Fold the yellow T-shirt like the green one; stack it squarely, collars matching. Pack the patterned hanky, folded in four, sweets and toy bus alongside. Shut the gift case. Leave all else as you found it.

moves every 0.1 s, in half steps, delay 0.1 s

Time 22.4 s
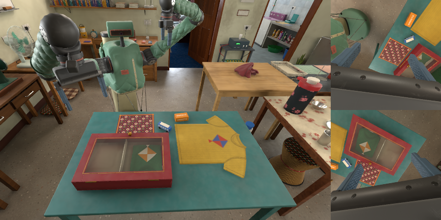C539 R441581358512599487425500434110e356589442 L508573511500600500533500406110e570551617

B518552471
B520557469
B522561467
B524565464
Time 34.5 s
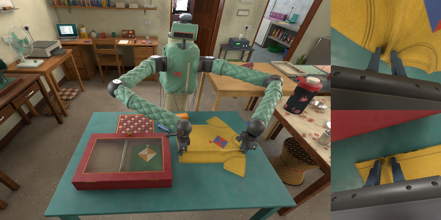C539 R533702395500600500496500600024e429632468 L631702400500600500495500600024e703633504

hold
hold
hold
R499502503500500500494 L498500501500500500494
hold
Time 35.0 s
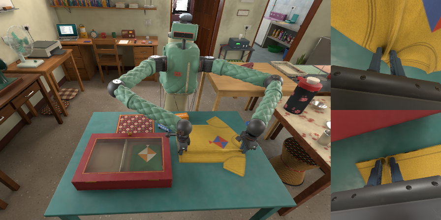C539 R533702395500600500496500600014e429632468 L631702400500600500495500600014e703633504

hold
hold
R497502503499500498496 L499500503500500500496
hold
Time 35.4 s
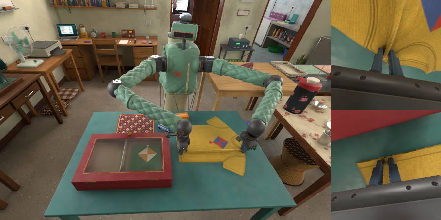C539 R533702395500600500496500600010e429632468 L631702400499600501495499600011e703633504

hold
hold
R499502503500498500496 L499500503499500498496
hold
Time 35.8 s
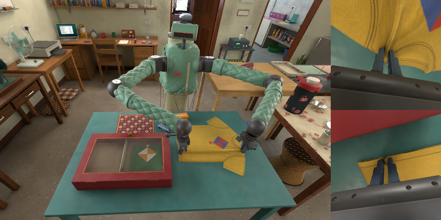C539 R533702395501600500495500600005e429632468 L631702400500600500495500600004e703633504

L499500503500500500503
hold
L501500502500500500495
hold
